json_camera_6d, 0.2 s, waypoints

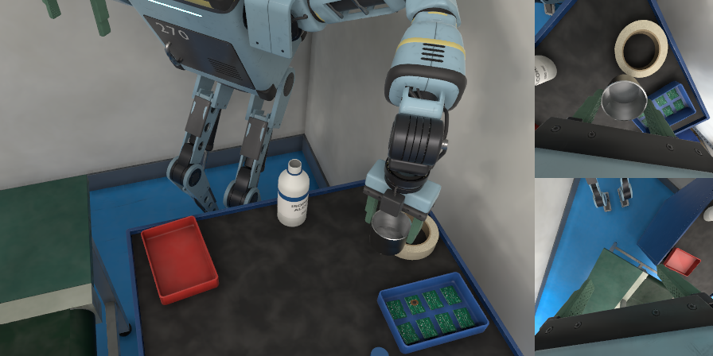R -339 -285 902, 0 68 74, 87 37 -33, 110. L 221 85 901, 1 68 73, 82 41 -39, 70. Camera 1699, 0 -68 -74
{"right": {"position": [-0.339, -0.285, 0.902], "rotation": [0.495, -0.640, 0.588, 0.869, 0.365, -0.334], "gripper": 0.110}, "left": {"position": [0.221, 0.085, 0.901], "rotation": [0.568, -0.603, 0.560, 0.823, 0.412, -0.391], "gripper": 0.070}}

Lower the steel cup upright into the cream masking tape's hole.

{"right": {"position": [-0.339, -0.285, 0.902], "rotation": [0.495, -0.639, 0.589, 0.869, 0.366, -0.334], "gripper": 0.110}, "left": {"position": [0.247, 0.071, 0.914], "rotation": [0.546, -0.614, 0.570, 0.838, 0.396, -0.377], "gripper": 0.063}}
